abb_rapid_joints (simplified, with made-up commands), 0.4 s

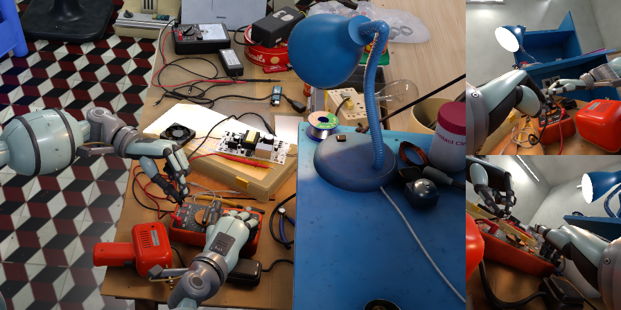R joints 29 10 -50 81 -41 -27 71, 660 40 35, 67 27 -69, 66 22 72, 0, tips 64 92 85, 23 60 117, 5 63 124, -12 58 118. L joints 41 30 -33 54 129 -68 -75, 622 166 81, 2 -77 -64, -44 57 -70, 0, tips 15 -38 124, 16 -57 126, 7 -44 68, -10 -41 61. Torso joints 249. Camera -59 -654 1029, 55 55 -62, 74 -67 6
T_ROB_R: MoveAbsJ [29.3,10.0,-49.8,80.6,-41.1,-26.8,71.5], v10, fine, tool0;
T_ROB_R: g_MoveTo 0.0;
T_ROB_R: Set_thumb [63.7,91.6,85.4];
T_ROB_R: Set_index [22.6,60.4,117.1];
T_ROB_R: Set_middle [5.5,63.0,123.5];
T_ROB_R: Set_ring [-12.1,58.2,117.8];
T_ROB_L: MoveAbsJ [41.4,30.0,-32.8,54.2,129.3,-67.9,-75.4], v10, fine, tool0;
T_ROB_L: g_MoveTo 0.0;
T_ROB_L: Set_thumb [14.9,-38.4,124.2];
T_ROB_L: Set_index [16.2,-56.7,126.1];
T_ROB_L: Set_middle [6.8,-43.7,67.9];
T_ROB_L: Set_ring [-9.7,-41.4,60.7];
Set_torso [249.5];

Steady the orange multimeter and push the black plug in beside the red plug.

T_ROB_R: MoveAbsJ [29.2,9.9,-49.8,79.9,-40.9,-26.6,71.7], v10, fine, tool0;
T_ROB_R: g_MoveTo 0.1;
T_ROB_R: Set_thumb [63.3,90.9,84.6];
T_ROB_R: Set_index [22.3,61.0,117.1];
T_ROB_R: Set_middle [5.0,60.8,122.9];
T_ROB_R: Set_ring [-12.5,56.3,117.2];
T_ROB_L: MoveAbsJ [37.8,28.0,-29.8,53.2,132.6,-66.8,-75.5], v40, fine, tool0;
T_ROB_L: Set_thumb [16.9,-43.4,123.2];
T_ROB_L: Set_index [16.9,-51.4,124.6];
T_ROB_L: Set_middle [6.8,-43.7,68.0];
T_ROB_L: Set_ring [-9.7,-41.4,60.8];
